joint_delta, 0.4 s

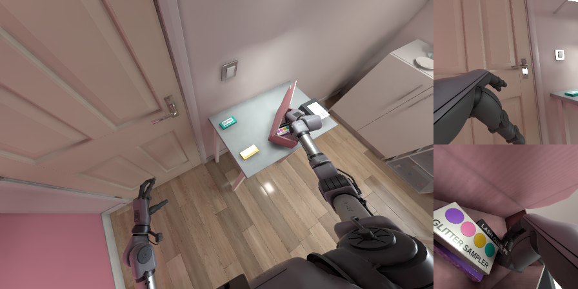R joints 9 39 67 26 -38 -12, 502 -651 20, 4 -35 -94, 100 -4 6, 18, tips 15 30 124, 22 62 125, 5 62 125, -12 43 55, -28 40 50. L joints -30 6 127 55 -24 -19, 401 174 113, 55 -56 -62, -79 -13 -59, 96, tips 15 12 123, 26 -105 124, 5 -106 125, -11 -40 66, -27 -38 60. Torso joints 571. Base. Camera 216 -25 782, 39 -17 -90, -41 -91 0

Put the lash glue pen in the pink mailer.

R501500499500500500502t500499500i500501500m500501500r500500500l500500500 Lt500500500i500500500m500500500r500500500l500500500 B500500500
